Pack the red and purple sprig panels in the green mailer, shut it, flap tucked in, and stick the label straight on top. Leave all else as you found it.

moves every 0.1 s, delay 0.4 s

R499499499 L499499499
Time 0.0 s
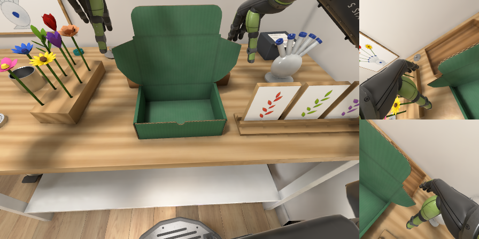C550 R540553359499600501480499598096t515488623i521606624m504606625r487607622l472604602e603545306 L454545351501600499521499402096t515512623i521394624m504394625r487393622l472396602e401524285

hold
Li501500500r500511501l500502501
Li502500500m501500500r500542494l502524507
Li502500500m502500500r502563467l506554496
Lr503549448l507560468
Ll505537455
Ll501510466
Ll500500486
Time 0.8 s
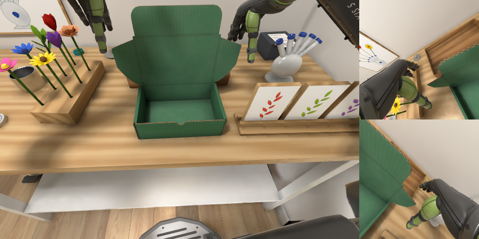C550 R540553359499600500480499598096t515488623i521606624m504606625r487607622l472604602e603545306 L454545351501600499521499402096t515512623i523395624m505394625r488439612l474425609e401524285

Lr500500498l500498495
Lr500499496l500499497
Ri501500500r500489501l500498501
Ri502500500m501500500r500458494l502476507 Lr500500498
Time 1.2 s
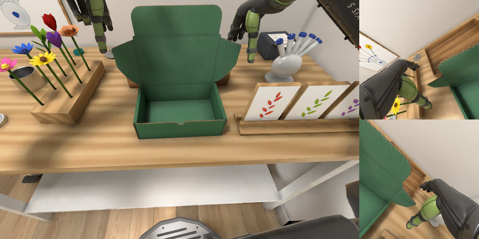C550 R540553359499600500480499598096t515488623i521606624m504606625r487607622l472604602e603545306 L454545351501600499521499402096t515512623i523394624m506394625r490460570l478462563e401524285

Ri502500500m502500500r502437467l506446496
Rm502500500r503451448l507440468
Rl505463455
Rl501490466
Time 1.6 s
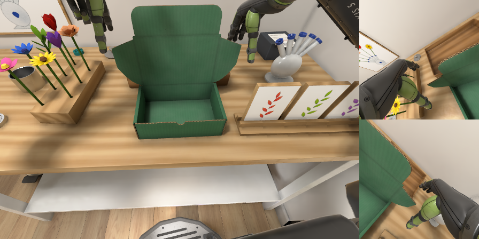C550 R540553359499600500480499598096t515488623i523605624m505606625r487575619l473588608e603545306 L454545351501600499521499402096t515512623i523394624m506394625r490460567l478461560e401524285

Rl500500486
Rr500500498l500502495
R500497499r500501496l500501497 L500497499
R500493499e500494500 L500493498e500495500
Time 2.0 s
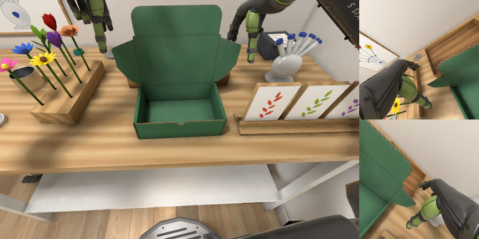C550 R540553359499600500480499598096t515488623i523606624m506606625r490540571l479538564e603545306 L454545351501600499521499402096t515512623i523394624m506394625r490460567l478461560e401524285

R499487498r500500498e500488500 L499488498e499489500
R499481498r500500499e500483500 L499482499e499483500
R499478499e500479500 L499478499e500479500
R499474499e499477501 L499474499e501477500
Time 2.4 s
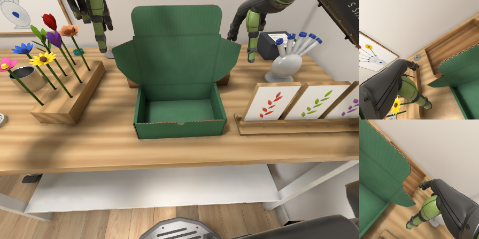C550 R540553359499600500480500598096t515488623i523606624m506606625r490540567l478539560e603546306 L454544351501600499521499402096t515512623i523394624m506394625r490460567l478461560e401525285

R499473499e498477501 L499473499e501477500
R499474499e498477501 L500474499e501477500
R500476499e500478500 L500476498e500478500
R500477499e500479500 L499478498e500479500
